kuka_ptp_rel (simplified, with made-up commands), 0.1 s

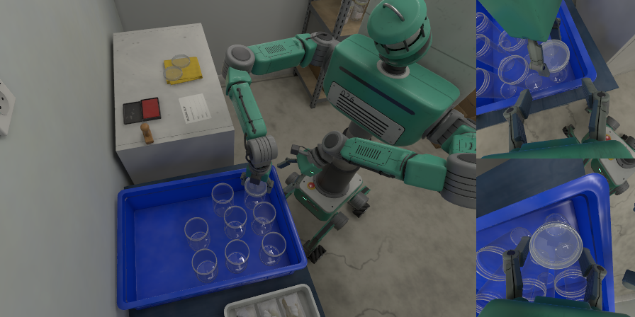R joints 100 18 79 85 -80 -83 36, 541 -78 139, 0 0 -100, -50 86 0, 79. L joints 121 12 60 122 56 48 -85, 463 -28 173, 55 -37 -75, -56 -83 0, 83. Torso joints 237. Base. Camera 932 238 1044, -38 -41 -83, -75 66 2

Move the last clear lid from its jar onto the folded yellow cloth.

R: GRIP(69.7)
